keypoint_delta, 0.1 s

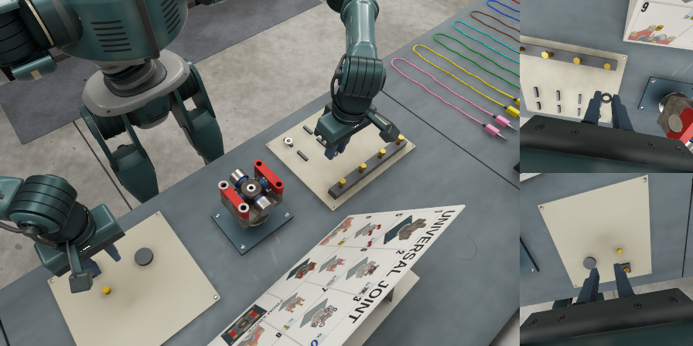R -270 599 209, 0 100 -1, -78 0 -63, 27. L 166 589 451, -1 100 5, -82 2 -58, 20. Base. Camera 716, 1 83 55, 100 -1 0

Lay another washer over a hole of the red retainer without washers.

L463478475506499499498500494
